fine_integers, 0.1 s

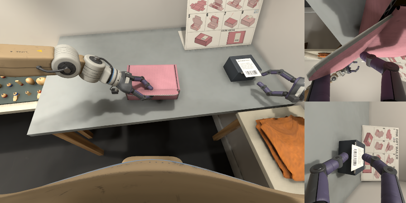R 459 -476 105, 74 56 -38, 42 5 90, 27, tips 0 -23 146, 0 22 147. L 404 5 95, 5 -78 -62, 99 10 -5, 18, tips 0 18 145, 0 -17 145. Base. Head 0 60. Camera 86 -2 565, 50 0 -87, 0 -100 0
45888,-47591,10536,12597,19582,14712,2748,0,-2257,14607,0,2151,14676,40441,532,9546,15706,17823,-8131,1769,0,1759,14456,0,-1669,14466,0,0,0,1,10460

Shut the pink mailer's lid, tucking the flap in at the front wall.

45921,-47605,10518,12596,19580,14712,2775,0,-2278,14614,0,2183,14685,41863,2471,12140,16213,18359,-7514,2308,0,1968,14472,0,-2070,14566,-6,5,4,3,10440
